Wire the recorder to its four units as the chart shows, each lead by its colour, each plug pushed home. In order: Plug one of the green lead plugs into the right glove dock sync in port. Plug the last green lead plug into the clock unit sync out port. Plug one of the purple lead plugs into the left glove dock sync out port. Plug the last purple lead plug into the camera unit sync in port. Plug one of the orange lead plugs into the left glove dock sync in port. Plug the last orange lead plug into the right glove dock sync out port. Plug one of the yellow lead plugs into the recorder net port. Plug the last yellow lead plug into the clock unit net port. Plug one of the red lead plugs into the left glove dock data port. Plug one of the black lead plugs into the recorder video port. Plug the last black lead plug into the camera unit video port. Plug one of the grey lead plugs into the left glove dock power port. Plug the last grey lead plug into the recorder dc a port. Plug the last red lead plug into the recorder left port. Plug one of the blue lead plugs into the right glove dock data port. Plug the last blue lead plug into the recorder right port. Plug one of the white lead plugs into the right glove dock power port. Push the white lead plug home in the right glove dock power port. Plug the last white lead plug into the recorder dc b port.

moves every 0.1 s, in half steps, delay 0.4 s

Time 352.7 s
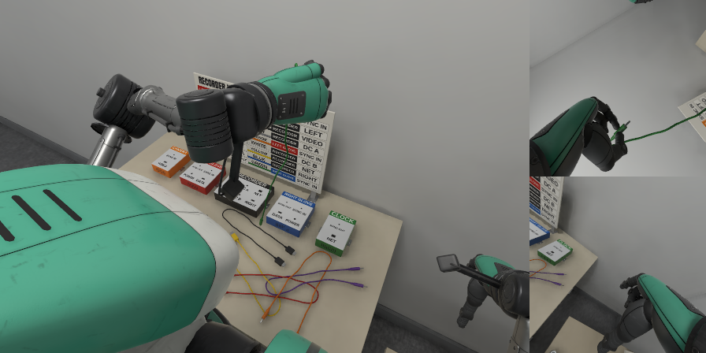C545 R590641318500600500551500586072t515488623i515605624m506544575r490540566l478539559e558655244 L509560365508521597400500508000t519466607i519446608m507454562r490457556l478458551e429576378

hold
hold
hold
hold
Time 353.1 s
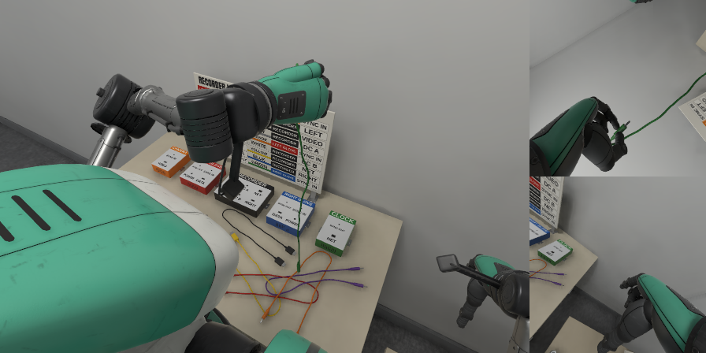C545 R590641318500600500551500586072t515488623i515605624m506544575r490540566l478539559e558655244 L509560365508521598400500508001t519466607i519445608m507454562r490457556l478458551e429576378

hold
hold
hold
hold
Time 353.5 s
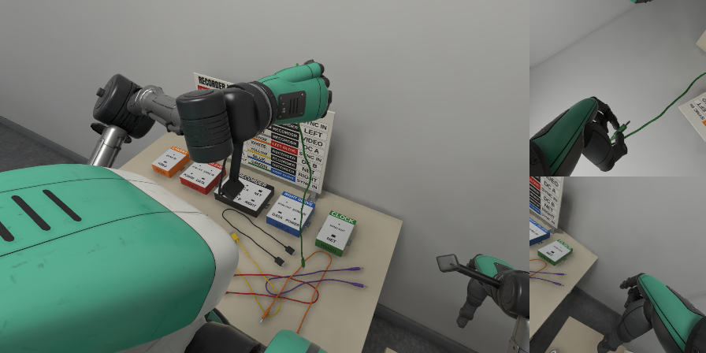C545 R590641318500600500551500586072t515488623i515605624m506544575r490540566l478539559e558655244 L509560365508521598400500508001t519466607i519445608m507454562r490457556l478458551e429576378

hold
hold
hold
hold
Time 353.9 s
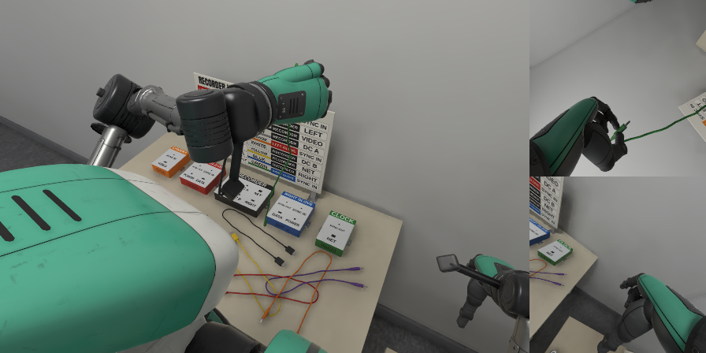C545 R590641318500600500551500586072t515488623i515605624m506544575r490540566l478539559e558655244 L509560365508521598400500508001t519466607i519445608m507454562r490457556l478458551e429576378

hold
hold
hold
hold
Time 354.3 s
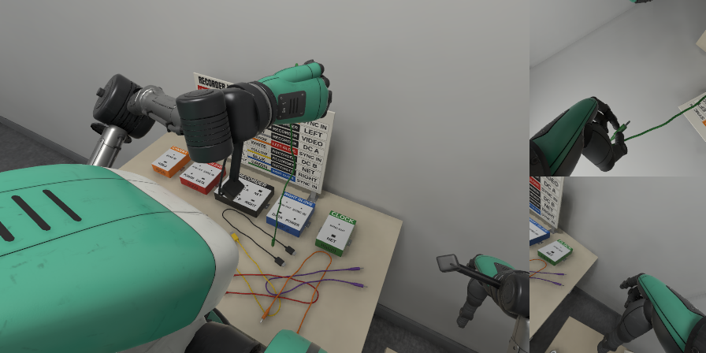C545 R590641318500600500551500586072t515488623i515605624m506544575r490540566l478539559e558655244 L509560365508521598400500508001t519466607i519445608m507454562r490457556l478458551e429576378

hold
hold
hold
hold
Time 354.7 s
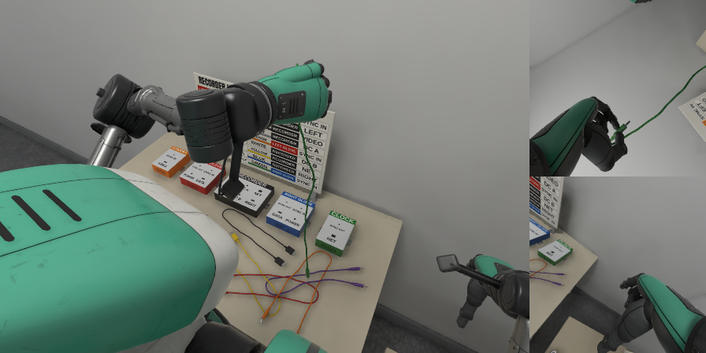C545 R590641318500600500551500586072t515488623i515605624m506544575r490540566l478539559e558655244 L509560365508521598400500508001t519466607i519445608m507454562r490457556l478458551e429576378

hold
Lt499493496i501505498
hold
hold
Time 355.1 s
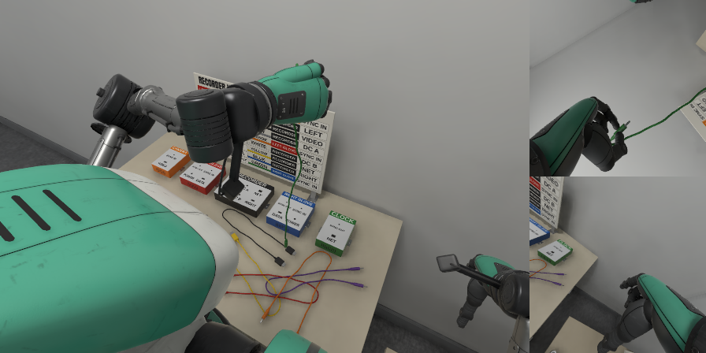C545 R590641318500600500551500586072t515488623i515605624m506544575r490540566l478539559e558655244 L509560365508521598400500508001t519466607i519445608m507454562r490457556l478458551e429576378

hold
hold
hold
hold
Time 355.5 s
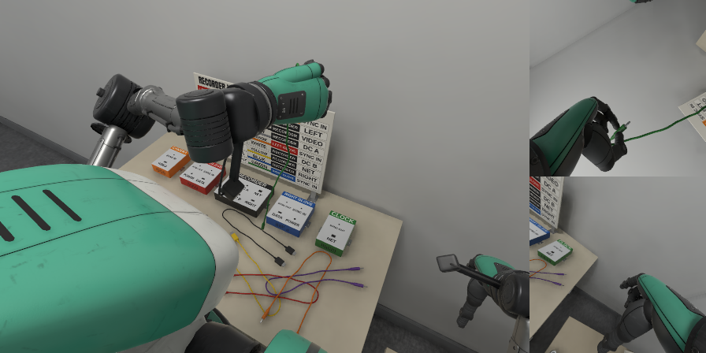C545 R590641318500600500551500586072t515488623i515605624m506544575r490540566l478539559e558655244 L509560365508521598400500508000t518465607i519445609m507454562r490457556l478458551e429576378

hold
hold
hold
hold
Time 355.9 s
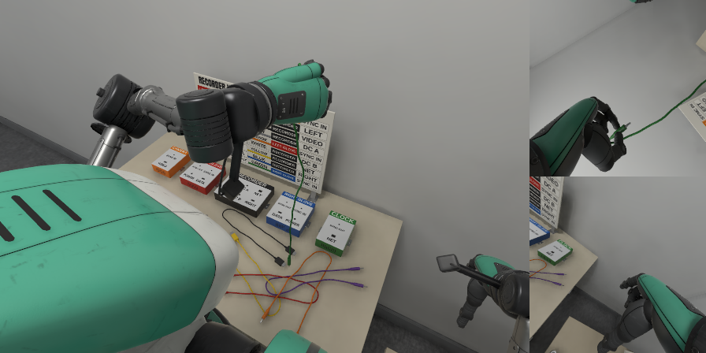C545 R590641318500600500551500586072t515488623i515605624m506544575r490540566l478539559e558655244 L509560365508521598400500508000t518465607i519445609m507454562r490457556l478458551e429576378

hold
hold
hold
hold
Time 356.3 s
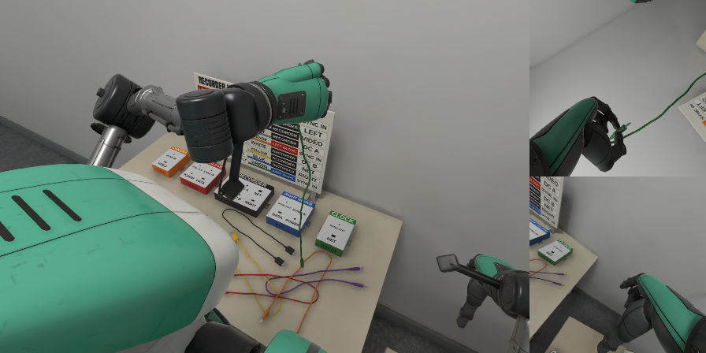C545 R590641318500600500551500586072t515488623i515605624m506544575r490540566l478539559e558655244 L509560365508521598400500508000t518465607i519445609m507454562r490457556l478458551e429576378

hold
hold
hold
hold
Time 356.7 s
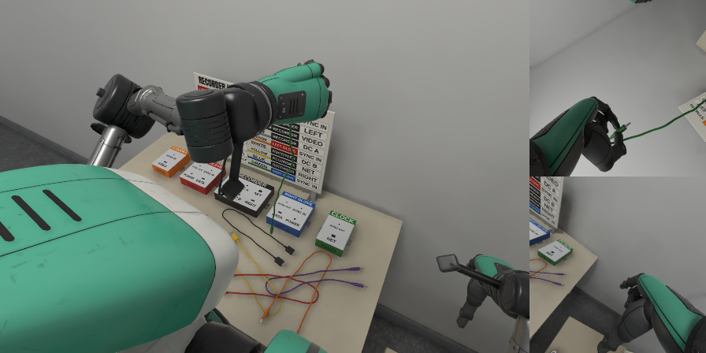C545 R590641318500600500551500586072t515488623i515605624m506544575r490540566l478539559e558655244 L509560365508521598400500508000t518465607i519445609m507454562r490457556l478458551e429576378

hold
hold
hold
hold
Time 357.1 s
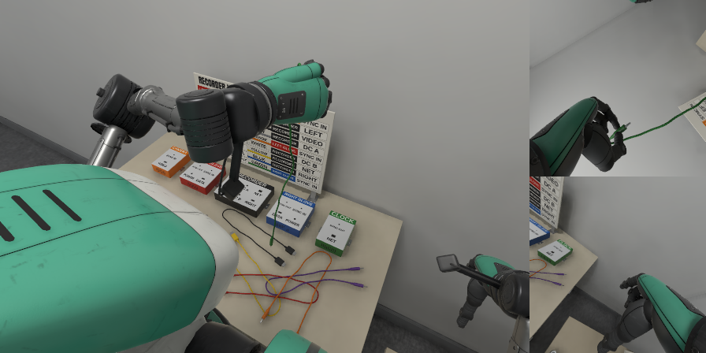C545 R590641318500600500551500586072t515488623i515605624m506544575r490540566l478539559e558655244 L509560365508521598400500508000t518465607i519445609m507454562r490457556l478458551e429576378

hold
hold
hold
hold
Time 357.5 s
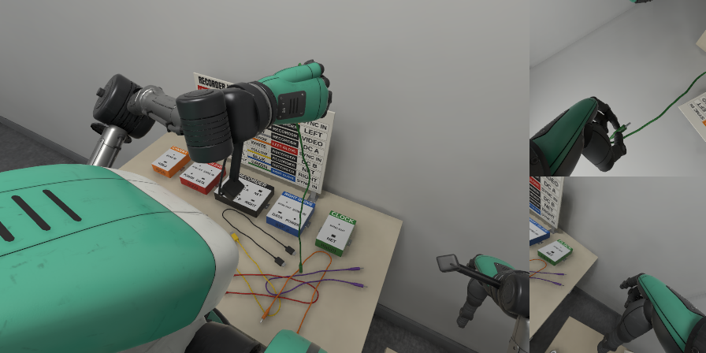C545 R590641318500600500551500586072t515488623i515605624m506544575r490540566l478539559e558655244 L509560365508521598400500508000t518465607i519445609m507454562r490457556l478458551e429576378

hold
Lt501494497i501506496
hold
hold
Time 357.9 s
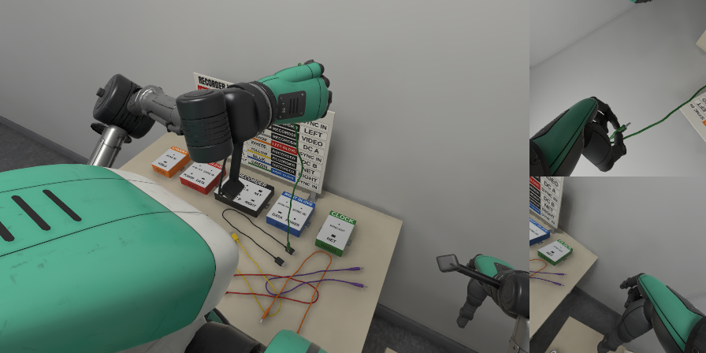C545 R590641318500600500551500586072t515488623i515605624m506544575r490540566l478539559e558655244 L509560365508521598400500508000t518465607i519445609m507454562r490457556l478458551e429576378

hold
hold
Rt500502501i500492502 L477502513500518500500
Rt500507502i500487502 L457506528500536500500
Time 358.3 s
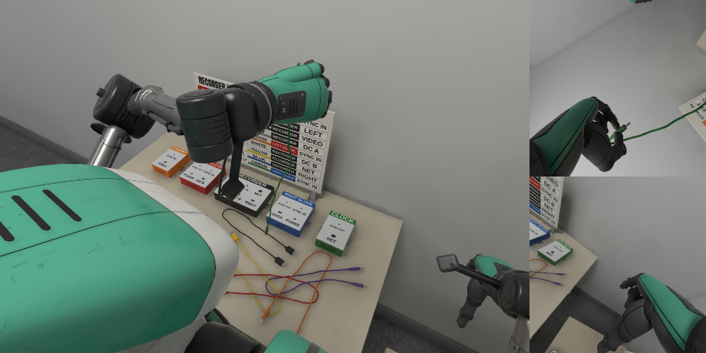C545 R590641318500600500551500586072t515488623i515605624m506544575r490540566l478539559e558655244 L509560365508521598400500508000t518465607i519445609m507454562r490457556l478458551e429576378

Rt500512501i500484497 L440508539500544500500
Rt500513501i500488494 L440508541500544500500t500493496i501508495
Rt500510500i500490487 L442508538500544502500t501491496i502509495
Ri501489485 L444510538500546502500t501490495i502510494
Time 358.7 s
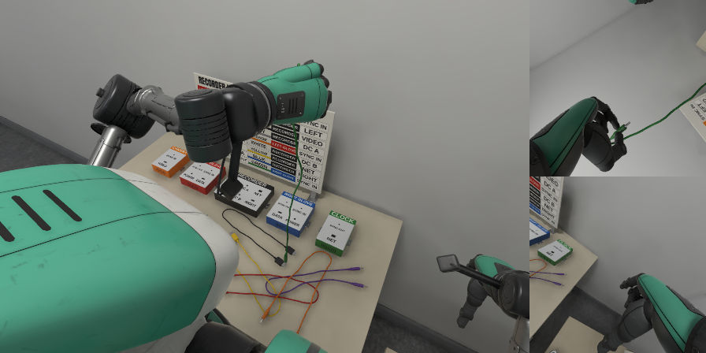C545 R591641317500600500551500586071t515488623i515604624m506544575r490540566l478539559e558655244 L508560365512521597401500512001t518465607i519445609m507454562r490457556l478458551e426577380

Ri501489489 L432510545500546502500t501489494i502510493
Rt500500497i501490494 L415510556500546500500t501488493i502511492
Rt500504493i501491499 L401510564498546500500
Rt501510486i501495500 L393508569498546500500i502511493
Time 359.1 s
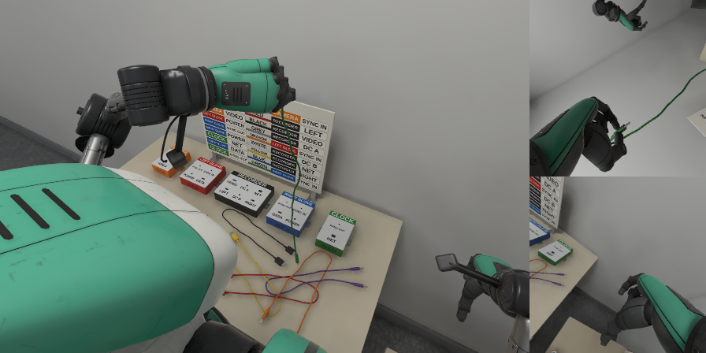C545 R590641318500600500551500586045t515504627i515583616m506544575r490540566l478539559e557655244 L496562374544521587411500545001t518465607i519445609m507454562r490457556l478458551e401598390

Rt501511483i501495500 L391506571500544500500
Rt501510488 L397508570500544500500
Rt501509494i500497500 L413508558500546500500
Rt501510498 L432508547500546500500
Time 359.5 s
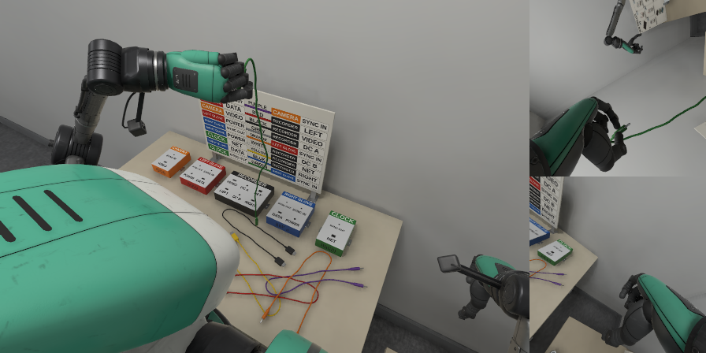C545 R590641318500600500551500586035t515507621i517570608m506544575r490540566l478539559e558655244 L480564384570521569430500571000t518465606i521446608m507454562r490457556l478458551e377616386

Rt500504500i500499500 L442510540500546502500
Rt500501499i501495498m500500498r500500498l501500499 L446514538500546502500
Rt500501500i500499500m500500499r500501500l501500500 L446532536500546502500
Rt501504500 L450554536500544502500
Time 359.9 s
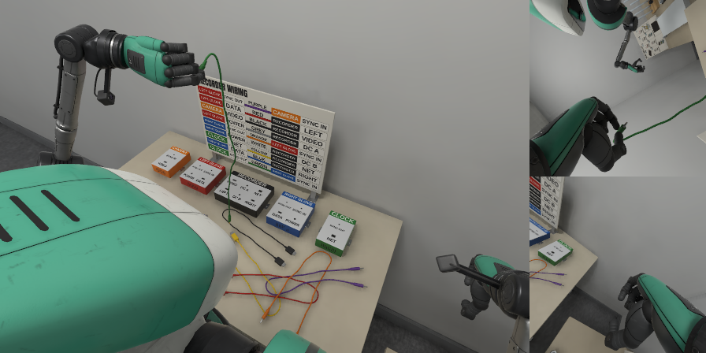C545 R590641317500600500551500586021t517519607i518566608m506544575r490540566l478539559e558655244 L463565396586520547452500587000t518465607i519446608m507454562r490457556l478458551e372624382

Ri499502501m500500501r500500501l500500501 L461572528500534502500t501491496i502507496e506526496
Rt500502499i500498499 L473576519500522502500e492530490
Rt500502500i500501500 L486576509500512502500e485536483
Rt500501500 L496574502i502508496
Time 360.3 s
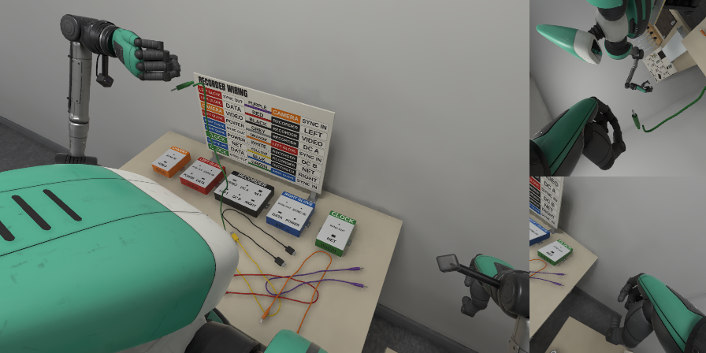C545 R591641318500600500551500586015t517524606i518563607m506544573r490540565l479539559e558655244 L452569402596520518481500598000t518461604i520450605m507455562r490457556l478458551e379627385

L500574500
R498502506498498498500 L502574500t501491495i502509495
R484516537493482484500e513472481 L502574500t501490495
R471534573487466469500e525454479 L506576502
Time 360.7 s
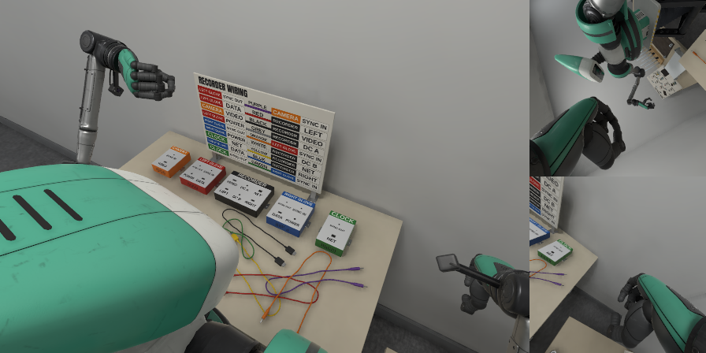C545 R590641318500600500551500586011t517528606i518564607m506543574r490540566l479539560e558655244 L446586406598520501499500600000t518460605i520450606m507455562r490457556l478458551e377635382

R460544592484458459500e528454497 L530586511e499538478
R458546596488456457500 L559598521500498502500
R460544598492456456500 L583598528500494502500
R462546598496456456500 L593594528500488502500t501490494
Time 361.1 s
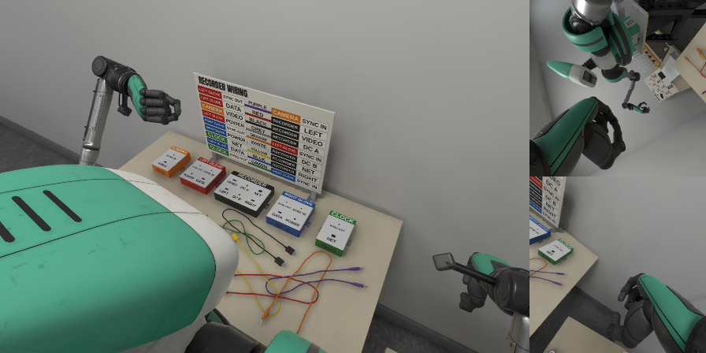C545 R590642320504600498547499588011t517529606i518566608m506544574r490540566l479539560e559653243 L446599406598520501499500600000t518460605i520450606m507455562r490457556l478458551e376643378

R460544596500456456500 L599588528500482502500
R458546594502454456500 L599584528500478502500
R458546594506454454500 L599584528500476502500e533530487
R458546596510456454500 L597586530500472502500e529530485
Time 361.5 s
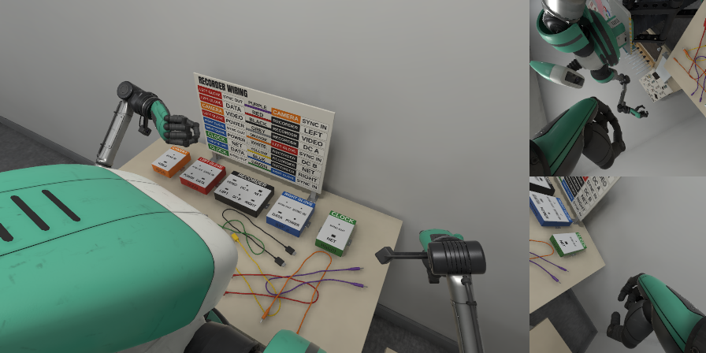C545 R583652342538592493516500599011t518529606i518566608m506544574r490540566l479539560e565645247 L458620410598521503497500600000t518460606i519450607m507455562r490457556l478458551e380653374

R458546596512456456500 L595592528500468502500
R458546594516454457500 L591594528498464502500
R460546594520454457500 L589596526498460502500
R460550592522456459500 L587598526498456504500
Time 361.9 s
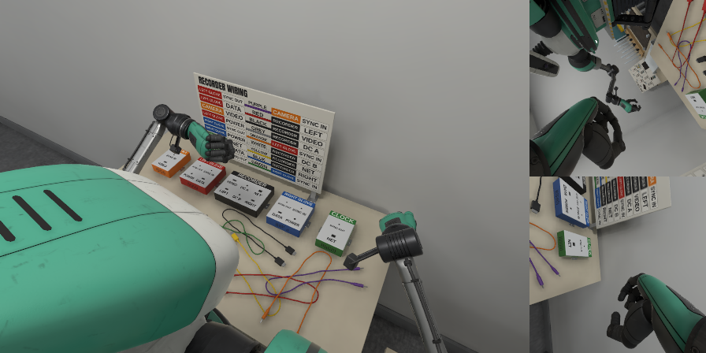C545 R577661362565576509486500599011t518529606i518566608m506544574r490540566l479539560e563651256 L479638416596522517482500598000t518460606i519450607m507455562r490457556l478458551e388659371

R460550592526456461500 L587600526498454504500
R460552594528454463500 L587600528498450504500
R460560592530454465500 L591598530498446504500
R464564589531456467500 L593594532498442504500
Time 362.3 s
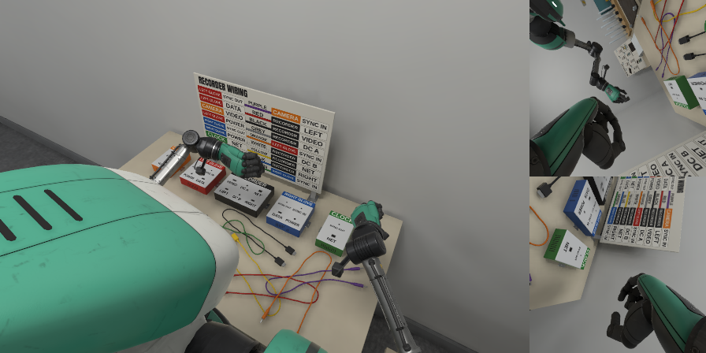C545 R570668380576555533460500592011t518529606i518566608m506544574r490540566l479539560e560656261 L495656422590524537462500593000t518460606i519450607m507455562r490457556l478458551e393665367

R469574571527464475500 L587584530498444502500
R476574551521474483500 L575570523498452502500e571506481
R485550527512486491500 L545540514498470500500e544498494
R492520510 L516512507500486500500e516498499
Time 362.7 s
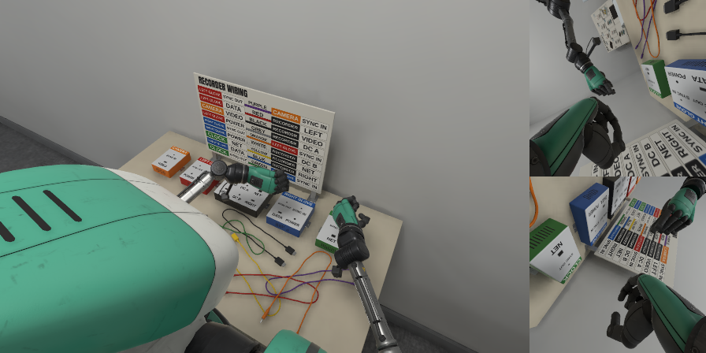C545 R563678400573527563434500576011t518529606i518566608m506544574r490540566l479539560e553663268 L512676428572527564434500575000t518460606i519450607m507455562r490457556l478458551e403672361

L500498502
hold
hold
hold
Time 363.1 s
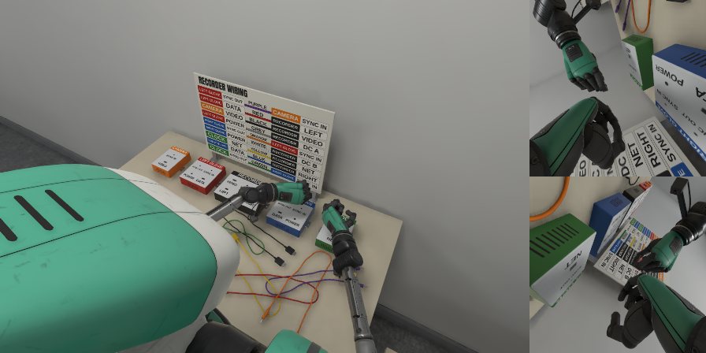C545 R558691412562507579421500562011t518529606i518566608m506544574r490540566l479539560e541672277 L527691433548529583413500550000t518460606i519450607m507455562r490457556l478458551e416674357

hold
hold
hold
L500498500
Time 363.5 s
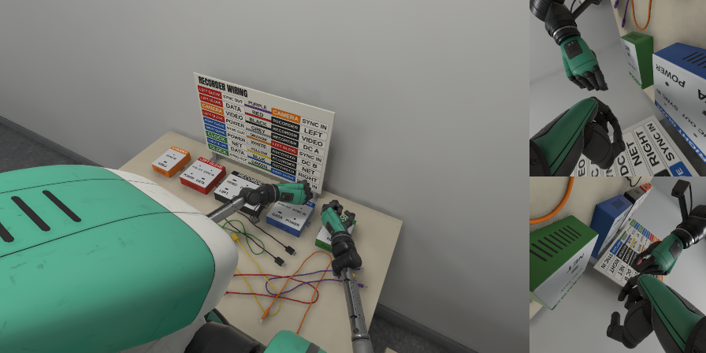C545 R558691412561507579421500562011t518529606i518566608m506544574r490540566l479539560e541672277 L526691433547529583413500549000t518460606i519450607m507455562r490457556l478458551e417674357

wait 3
R512470493494498504500 Lt501492495i502507495m500501501r500500501
R525444487490498508500 Lt500499500i500498499m500500502r500501502l501501503
R531438483488500509500 Lt500508501i499488501m500501506r500502507l501502507
R523454487490500510500 L500496496t500511501i498485501m500501507r500502508l500502505
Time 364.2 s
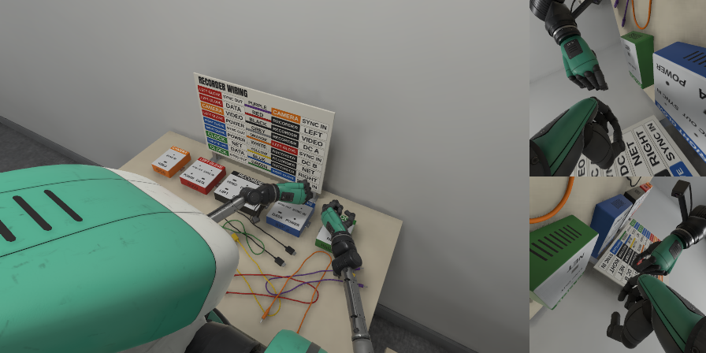C545 R558691412561507579421500562011t518529606i518566608m506544574r490540566l479539560e541672277 L527691434547529583413500549000t518460606i519450607m507455562r490457556l478458551e417674357

R514472493494500506500 L491478482498496500500t499511502e489508487
L481454467496490502500t500506501m500500506r500500504l500500502e483516475
L478428459488478505500t500502500m500500505r500500502e508524454
L478412461480466509500e534518455
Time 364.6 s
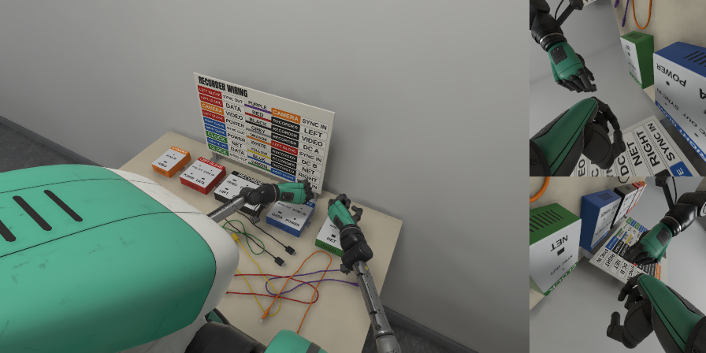C545 R563681409560516578421500561011t518529606i518566608m506544574r490540566l479539560e556660274 L527690433547529583413500549003t518466606i519440607m507456568r490459562l479460557e417674356

L476410461467462513500l501500501e539502482
L474420457453466514500e529482523
L472436455443472514500e520468553
L470448455439476513500e513456571
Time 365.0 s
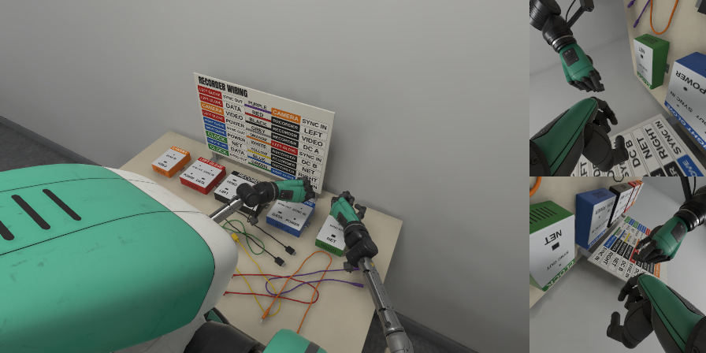C545 R563679409560517578421500561011t518529606i518566608m506544574r490540566l479539560e557658274 L522678426535537586407500538011t518471607i517435608m507456574r490460566l478460558e417678349

L472454453437482511500e509448574
L474456451436484509500e505442572
L480468463452488508500e502454552
L489484481474494505500e501474526
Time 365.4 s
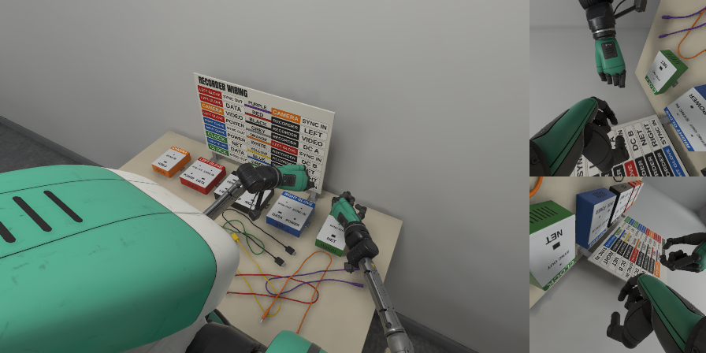C545 R563680409560517578421499561011t518529606i518566608m506544574r490540566l479539560e557658274 L517666418516564575402501520011t518471607i517435608m507456574r490460566l479461559e421674354

L498496494
hold
Lt500499500
L474520499500516500500t500495500i501505500
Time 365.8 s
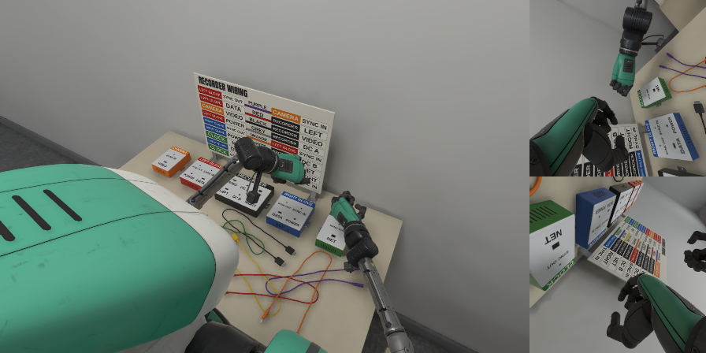C545 R563679409560517578421500561011t518529606i518566608m506544574r490540566l479539560e557658274 L511660409505587549400500509011t518471607i517435608m507456574r490460566l479461559e422665367

L430550497500538500500
L396576495500554500500
L386580495500560500500t500498500i500504500
L386582495500562500500
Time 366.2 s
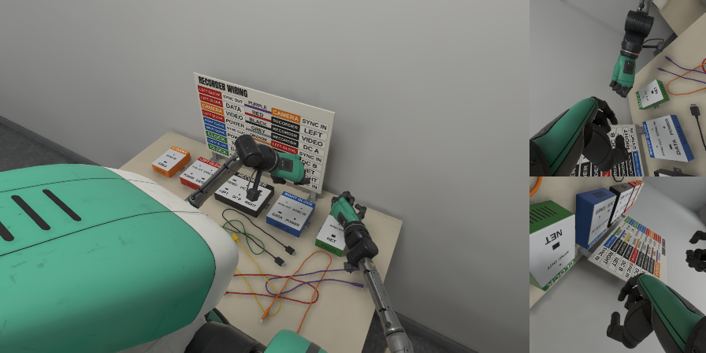C545 R563680409560517578421500561011t518529606i518566608m506544574r490540566l479539560e557658274 L511660408505588547401500510010t518471607i517435608m507456574r490460566l479461559e422664368

L390582495498562500500t500499500e403506470
L392584495498560500500t500501500e419500472
L394586493498560500500t500498498i500503498m500500499r500500499e431496477
L398592494500556500500t500499500i500501500m499500500r500501500
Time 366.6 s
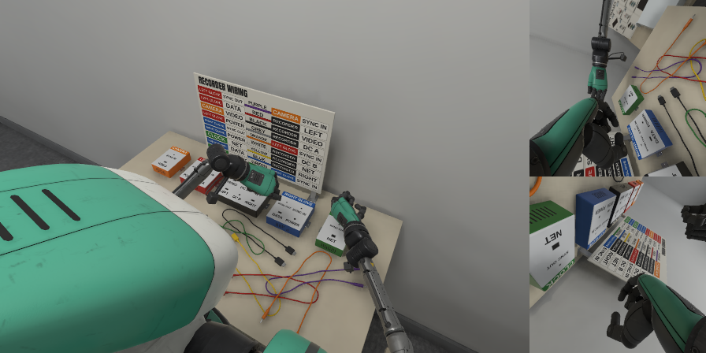C545 R563679409560517578421500561011t518529606i518566608m506544574r490540566l479539560e557658274 L489677407523588541413499550002t518466607i518441608m507456574r490460566l479461559e396669363

L408600496498550500500t500498499i500502499r500500499
L428602497498540502500t501495498i501505498m500500498r500500498l500500498
L450600498498528502500t500499500i500501500m500500501r500499500l500500501
L472574497500516502500i500498501m500500501r500500501
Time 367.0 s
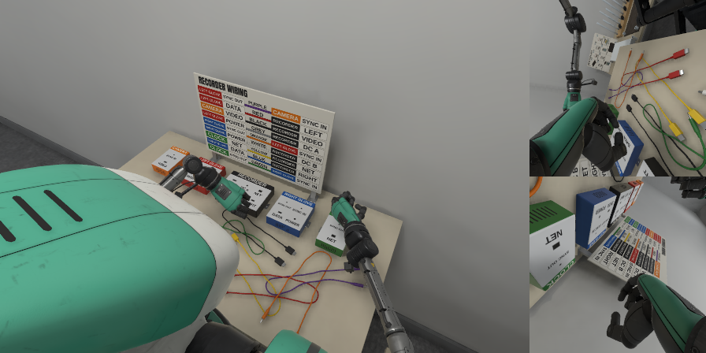C545 R563680409560517578421500561011t518529606i518566608m506544574r490540566l479539560e557658274 L471692406537588530437500578001t518465606i519443607m507456574r490460566l479461559e384669359

L488536497
hold
L500500500500500500500
hold
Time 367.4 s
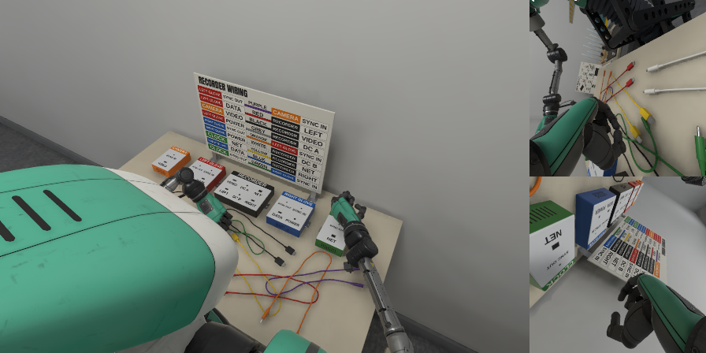C545 R563679409560517578421500561011t518529606i518566608m506544574r490540566l479539560e557658274 L458712405543588519458500591000t518462605i519445606m506457573r490460565l479461559e378668357

hold
L502502500
L510522504504500492500
L520544509509500482500
L520554507507500482500
L516548505505500488500
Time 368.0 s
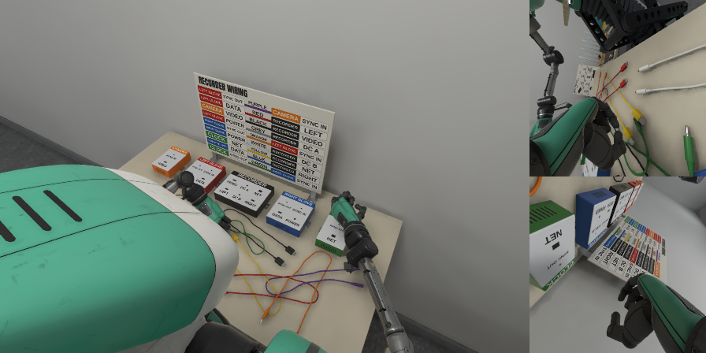C545 R563679409560517578421500561011t518529606i518566608m506544574r490540566l479539560e557658274 L457715405543588519460500592000t518463606i519442607m506456574r490460566l479461560e379669356

L510538502504500494500
L504526502
L496514498
L488504495
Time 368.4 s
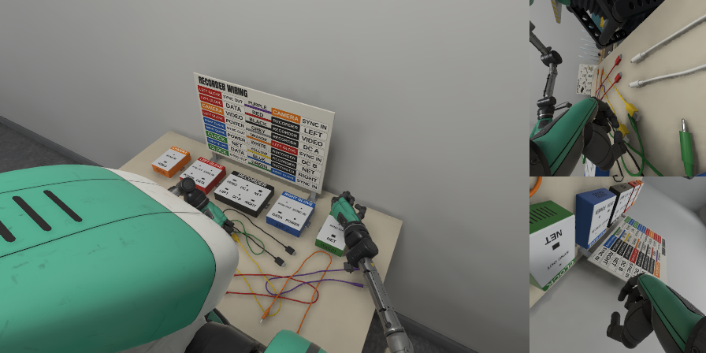C545 R563680409560517578421500561011t518529606i518566608m506544574r490540566l479539560e557658274 L461723407551583522460501592000t518463606i519442607m506456574r490460566l479461560e382672354

L478500491
L471498487
L465500482
L463498484
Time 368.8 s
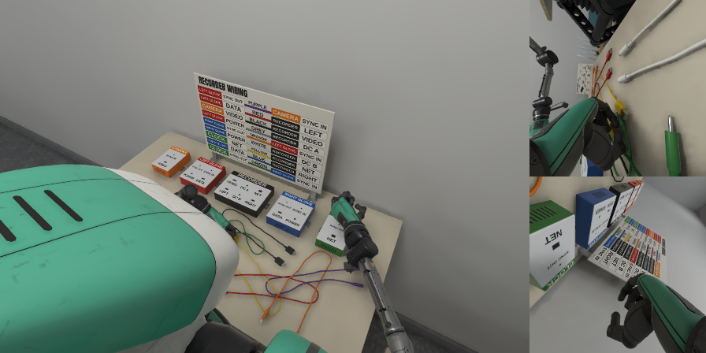C545 R563680409560517578421500561011t518529606i518566608m506544574r490540566l479539560e557658274 L461728407553582523460500592000t518463606i519442607m506456574r490460566l479461560e382672353

L478490491
L496478498498500502500
L502458500496500510500
L498438500491500518500
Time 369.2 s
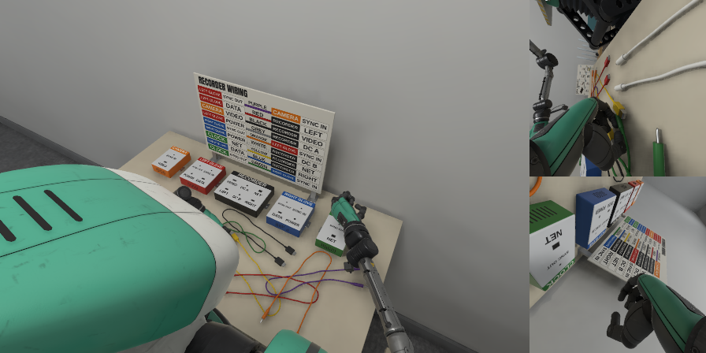C545 R563680409560517578421500561011t518529606i518566608m506544574r490540566l479539560e557658274 L456728405553582523460500592000t518463606i519442607m506456574r490460566l479461560e378672351

L488426495489500524500
L482426493489500524500
L480436491489500522500
L484448493491500520500
